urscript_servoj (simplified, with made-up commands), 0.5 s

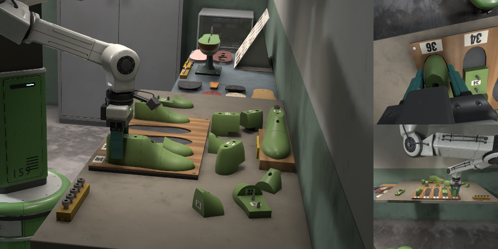R joints 65 88 -124 137 62 -69 -147, 674 -48 45, 0 0 -100, -71 70 0, 53. Torso joints 474. Base. Camera 1842 -812 566, -73 61 -31, 63 78 5
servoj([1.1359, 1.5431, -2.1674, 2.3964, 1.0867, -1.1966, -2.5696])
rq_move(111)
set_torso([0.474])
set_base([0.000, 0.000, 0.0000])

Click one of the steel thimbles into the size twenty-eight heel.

servoj([1.1351, 1.5436, -2.1674, 2.3965, 1.0872, -1.1974, -2.5683])
rq_move(70)
set_base([0.000, 0.000, 0.0002])
